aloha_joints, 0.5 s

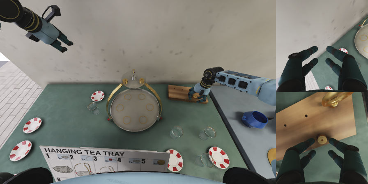R joints 86 53 -114 69 -82 63 -45, 529 -392 50, 0 0 -100, -49 -87 0, 34, tips 19 -25 131, 19 25 131, -19 25 131, -19 -25 131. L joints 103 67 -79 103 77 -79 81, 579 326 409, 64 0 -77, -54 -71 -45, 21, tips 19 18 131, 19 -18 131, -19 -18 131, -19 18 131. Torso joints 682. Base. Head 0 52. Camera 129 0 634, 61 0 -79, 0 -100 0
[1.801, 1.177, -1.380, 1.801, 1.340, -1.376, 1.414, 0.18, 0.019, 0.018, 0.131, 0.019, -0.018, 0.131, -0.019, -0.018, 0.131, -0.019, 0.018, 0.131, 1.500, 0.918, -1.997, 1.208, -1.428, 1.105, -0.788, 0.31, 0.019, -0.025, 0.131, 0.019, 0.025, 0.131, -0.019, 0.025, 0.131, -0.019, -0.025, 0.131, 0.682, 0.000, 0.000, 0.000, -0.001, 0.909]

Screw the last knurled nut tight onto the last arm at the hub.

[1.801, 1.177, -1.380, 1.802, 1.340, -1.376, 1.414, 0.18, 0.019, 0.019, 0.131, 0.019, -0.019, 0.131, -0.019, -0.019, 0.131, -0.019, 0.018, 0.131, 1.491, 0.911, -2.001, 1.199, -1.426, 1.092, -0.791, 0.25, 0.019, -0.019, 0.131, 0.019, 0.020, 0.131, -0.019, 0.020, 0.131, -0.019, -0.020, 0.131, 0.682, 0.000, 0.000, 0.000, -0.001, 0.909]
